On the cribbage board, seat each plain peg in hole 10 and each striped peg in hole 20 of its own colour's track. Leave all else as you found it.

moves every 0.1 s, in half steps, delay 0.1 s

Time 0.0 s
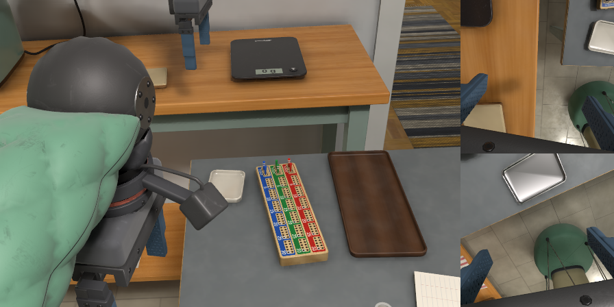C535 R474598335500600500482500402110e436559215 L480605490500600500482500402110e358563526

R497498497 L496496499
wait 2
L500498494500498500500
L502500491500496500500
L502500489500496500500e518490501
L504500487499494499500
R497496500 L504502484499492499500
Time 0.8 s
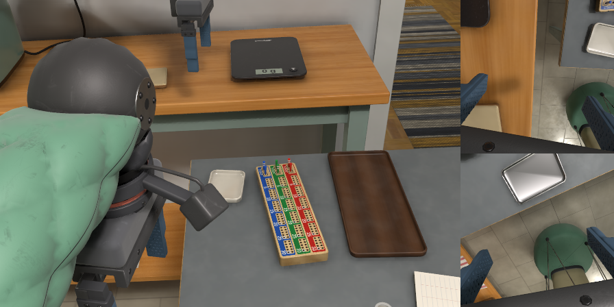C535 R474598335500600500482500402110e436559215 L481606489500600500485500401110e360562526

L505502483499492499500e523488499
L506504481499490499500e527492497
L508504477497490500500e530492497
L509506476499488501500e531488499
L510504474500486500500e532488497
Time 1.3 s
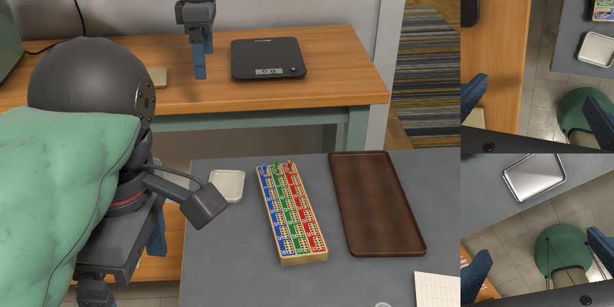C535 R474598335500600500482500402110e436559216 L483608484500600498493498400110e363563525

L510504474499486499500
L510506471497486500500
L510506471497484500500
L512506470499482499500e532496494
L512506470499482499500e534496493
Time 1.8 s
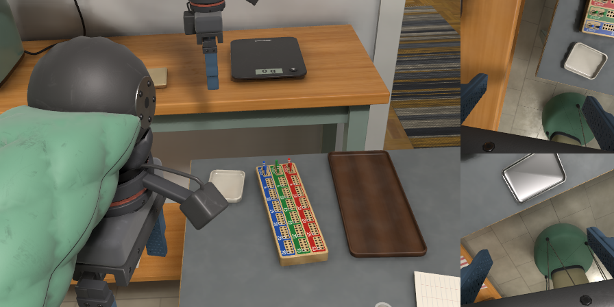C535 R474598335500600500482500402110e436559216 L487610478500600497507497400110e368561525

L512504470499480501500e537496493
L512504473499480501500e535500491
L513506471499480499500e534506490
L510504471499478499500e532508489
L509504473500478500500e532510489
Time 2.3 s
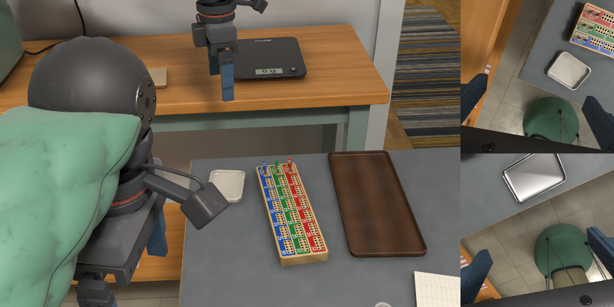C535 R474598335500600500482500402110e436559216 L491613470500600496525496403110e375558524

L510502474500478500500e532508489
L510504474500478500500e532508489
L510502477500476500500e529510489
L509504478500476500500e529510489
L508502480500478500500e529506489
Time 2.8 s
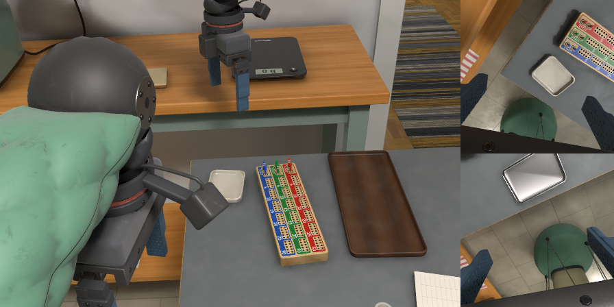C535 R474598335500600500482500402110e436559216 L495615464500600497545497411110e381554523

L506502481500478500500e526508489
L506502484500476500500e526508489
L505502486500476500500e526506489
L505500488500476500500e525502490
L504500490501478501500e525502490
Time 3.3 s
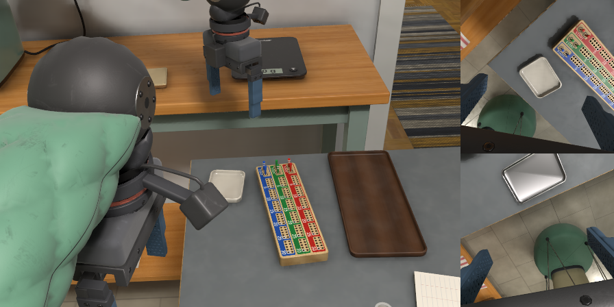C535 R474598335500600500482500402110e436559216 L497616460500600497562498422110e386551522

L504500490501478501500e525502490
L504500493500478500500e522504491
L503500494501480499500e521500492
L501500496503480500500e521500492
L501498496503482500500
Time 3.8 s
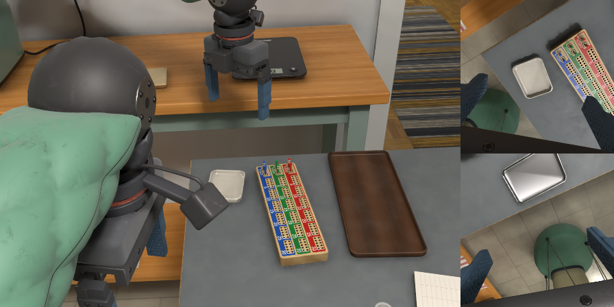C535 R474598335500600500482500402110e436559216 L499618458500600498576499435110e389548522

L501500496500482500500e518502492
L498500496500484500500
L500498497501484499500e517500494
L499500499501486499500
L500498500500488500500e518502492
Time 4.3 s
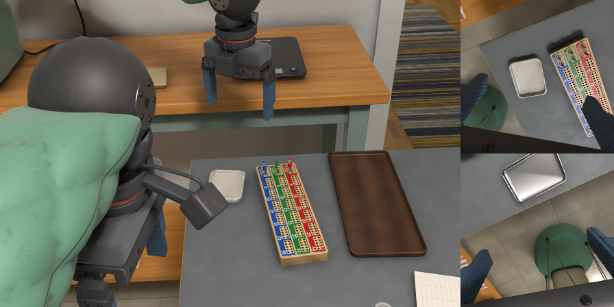C535 R474598335500600500482500402110e436559216 L499619458500600499585500448110e391545522

L500498500500490500500
L500496500500490500500
L497496500503492500500e514506494
L497496500503494500500
L499496499500496500500
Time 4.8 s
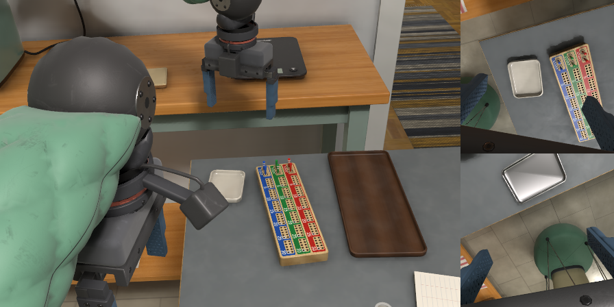C535 R474598335500600500482500402110e436559216 L500619458500600500589500455110e391543522

hold
hold
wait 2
L496496499
L494494497
hold
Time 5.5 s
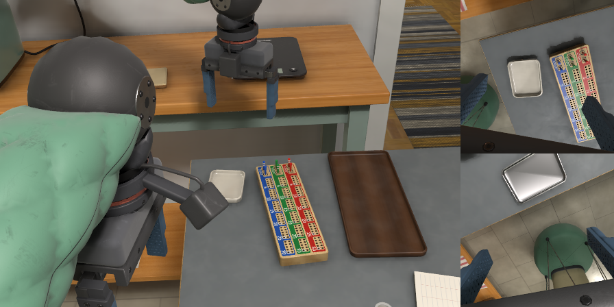C535 R474598335500600500482500402110e436559216 L500619458500600500590500457110e392543522

hold
hold
L507496490500488500460
L519502479501478499460
L527522473501470499460
L527542473500464500460
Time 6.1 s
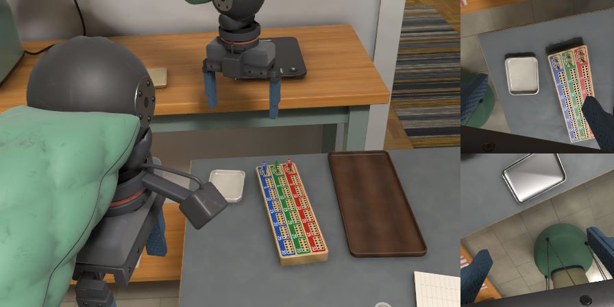C535 R474598335500600500482500402110e436559216 L502619456500600500593500463100e394545520

L520556481500462500460
L512562487500462500460e529540478
L505564491501462499469e523534481
L501562496501464499500
L498550496500470500500
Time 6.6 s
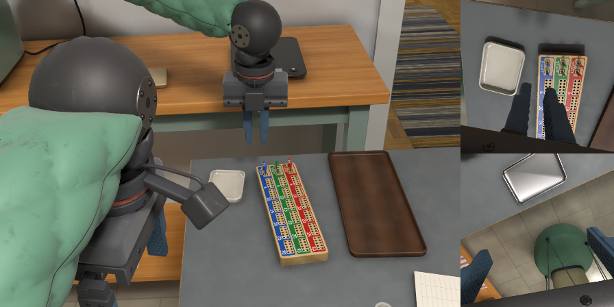C535 R475598335500600500482500402110e436559216 L507634452500600500600500496014e400553516

L498530496500478500500
L500510500501488499500
L499500499
hold
hold
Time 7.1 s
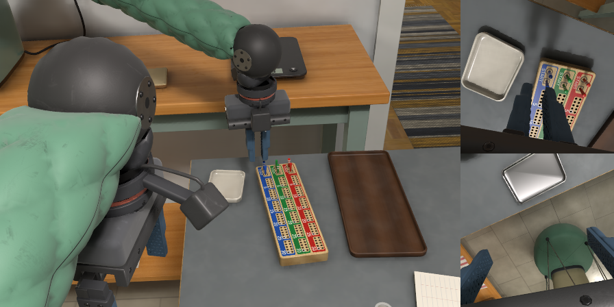C535 R474598335500600500482500402110e436559216 L507642451500600500599500513014e401557515

L507504501
L514512502
L516514501500502500500
L510508498
hold
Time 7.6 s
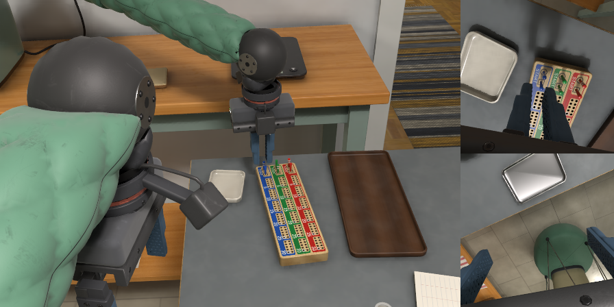C535 R474598335500600500482500402110e436559216 L510644452500600500599500512014e403558513

L499496499
hold
hold
L497504500
L499514501
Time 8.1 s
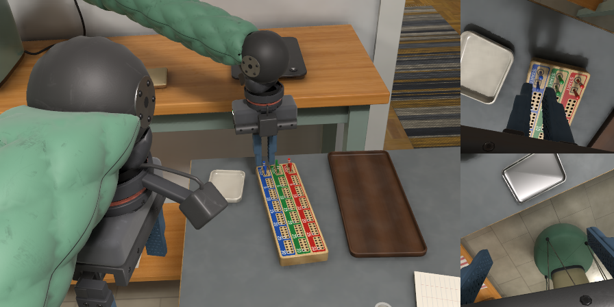C535 R474598335500600500482500402110e436559216 L510645452500600500599500512014e403559513

L500518500
L499514499
L497508497
hold
L499498499
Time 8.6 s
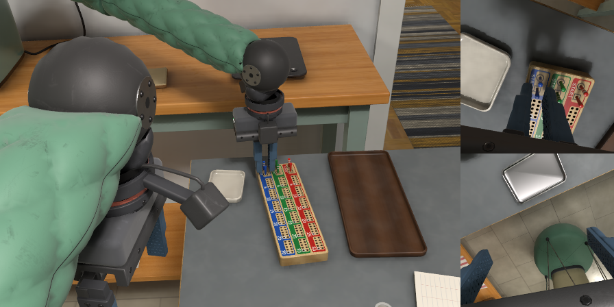C535 R474598335500600500482500402110e436559216 L510649452500600500599500512014e403561512

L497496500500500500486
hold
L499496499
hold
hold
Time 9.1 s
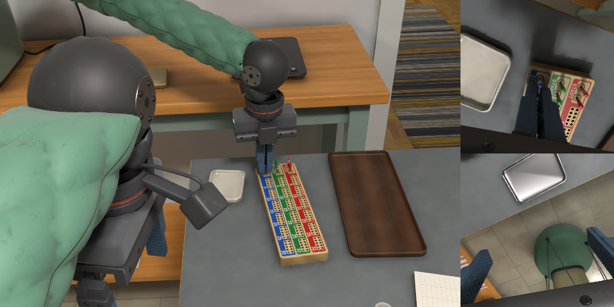C535 R474598335500600500482500402110e436559216 L510649452499600500599501512003e403561512

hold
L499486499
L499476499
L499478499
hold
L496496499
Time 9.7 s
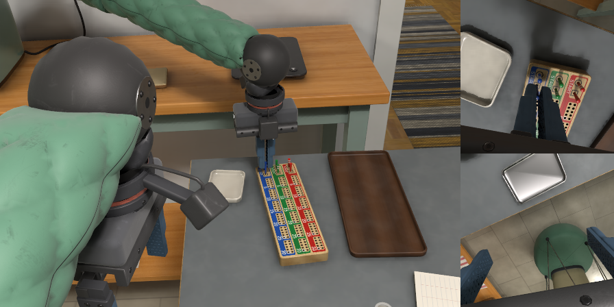C535 R474598335500600500482500402110e436559216 L511647452500600500599500512005e403560513

hold
L498496496
L500488476
L502480453
L506484429
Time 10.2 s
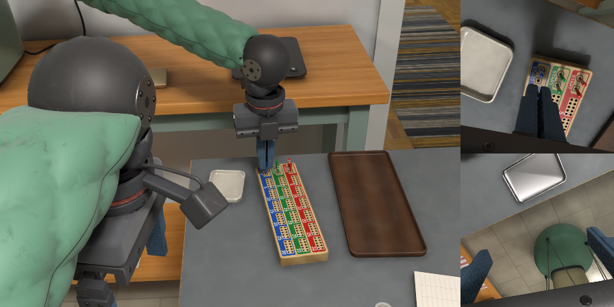C535 R474598335500600500482500402110e436559216 L511645449500600500599500512003e404560512

L508494418e545532463
L506502432
L502506456
L499508477499500499500
L498504493
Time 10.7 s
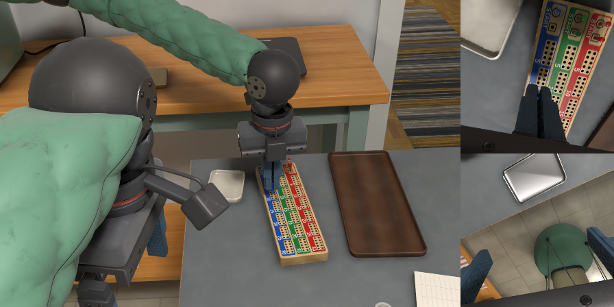C535 R475598335500600500482500402110e437559216 L513646434499600500599501512003e411565506

L497500500
hold
hold
hold
L499498499
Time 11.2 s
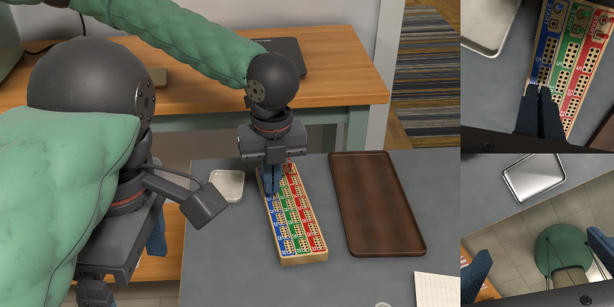C535 R474598335500600500482500402110e436559216 L513647433500600500599500512003e411566506

L499500499
L497502500
L497502500
L497504500
L499506499
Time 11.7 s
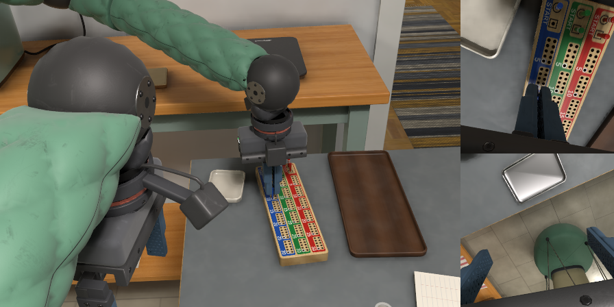C535 R474598335500600500482500402110e436559216 L513648433500600499599500512003e411566506

L499510499
L497510500
L497506500
hold
hold
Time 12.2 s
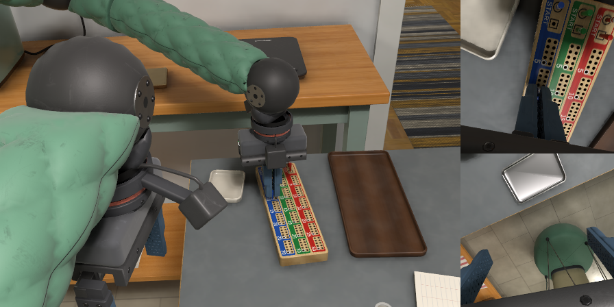C535 R474598335500600500482500402110e437559216 L513649433500600499599500512003e411567506

L497508500501500501511
hold
hold
R497496497
L497480500
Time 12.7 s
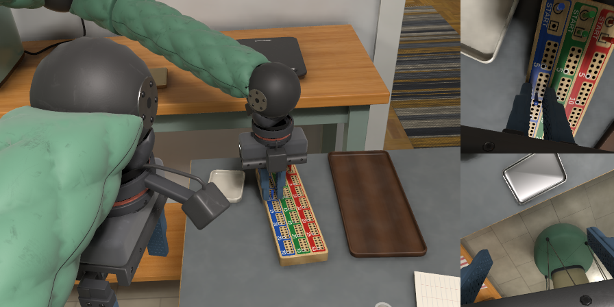C535 R475598335500600500482500402110e437559216 L513651434499600500599501512014e411568505

L496458504
L498450517
L501462534
L506480549
L510492563
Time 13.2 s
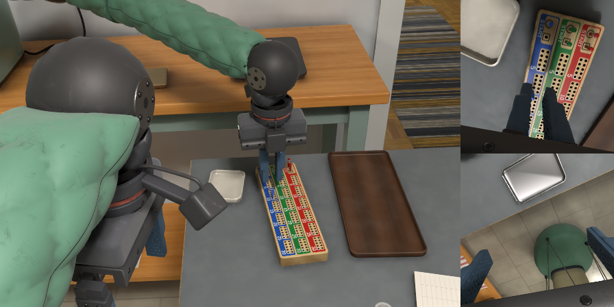C535 R474598335500600500482500402110e436559216 L513643439500600500599500512014e410564508

L510500569
L510504569
L508506553e499496501
L506504538
L502500521
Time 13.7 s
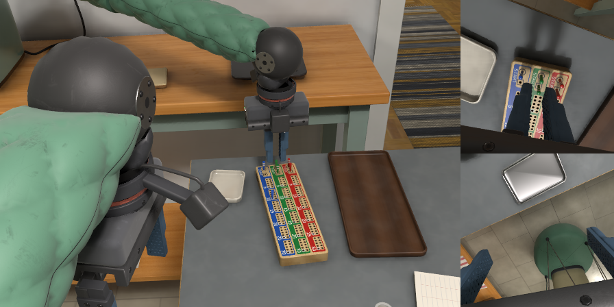C535 R474598335500600500482500402110e436559216 L516645455500600500599500512014e406560511

hold
hold
hold
L497504500
L496512502
L497516500
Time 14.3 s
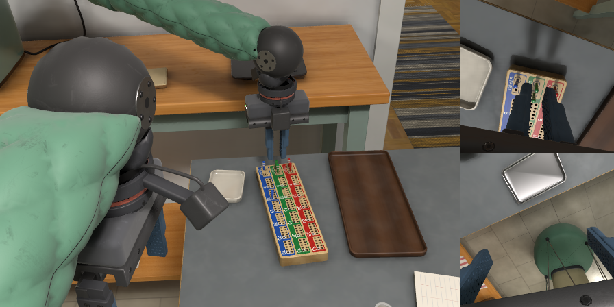C535 R474598335500600500482500402110e436559216 L516645457500600500599500512014e405560511

L499514499
L497508497
hold
hold
L499496499500500500486
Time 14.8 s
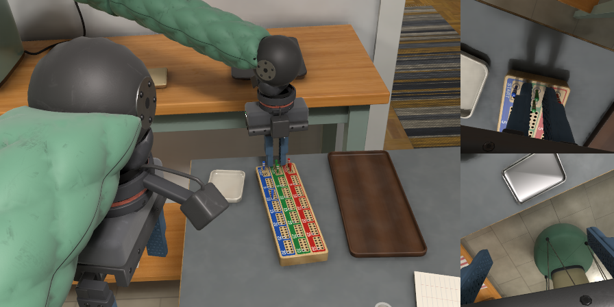C535 R474598335500600500482500402110e436559216 L516649457500600500599500512014e405561511

hold
hold
hold
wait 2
L497486500
L497474500
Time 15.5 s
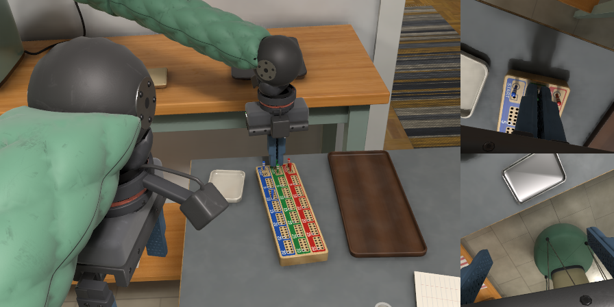C535 R474598335500600500482500402110e436559216 L516649457499600500599501512003e405561511

L499456499
L498446496
L499456480
L501476463
L505492442
